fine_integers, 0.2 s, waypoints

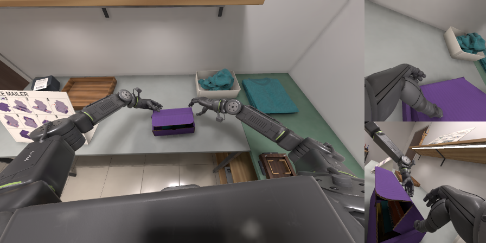R 517 -112 144, 13 53 -84, 66 58 47, 46, tips 13 12 104, 18 74 105, 3 67 105, -10 69 103, -23 69 92. L 584 83 94, -39 -81 -43, -82 9 56, 76, tips 16 6 104, 18 -83 105, 3 -83 105, -11 -84 103, -24 -83 88. Base. Head -6 57. Camera 124 -7 661, 53 -5 -84, -10 -100 0
51710,-11214,14433,-11103,-27239,-8590,4628,1300,1196,10430,1795,7427,10533,323,6740,10500,-1046,6905,10260,-2309,6946,9175,58426,8288,9391,15895,-12641,2871,7600,1568,551,10428,1762,-8335,10544,322,-8284,10502,-1053,-8359,10251,-2372,-8334,8830,0,0,0,-982,10015

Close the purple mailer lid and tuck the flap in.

50270,-12463,19492,-13376,-25607,-9291,4072,1300,1596,10430,1745,7503,10531,323,6240,10500,-1046,6405,10260,-2307,6517,9177,58120,8225,8988,15984,-12413,2508,7550,1168,451,10428,1768,-8340,10542,326,-8302,10501,-1049,-8377,10248,-2381,-8345,8840,1,-11,-1,-981,10013
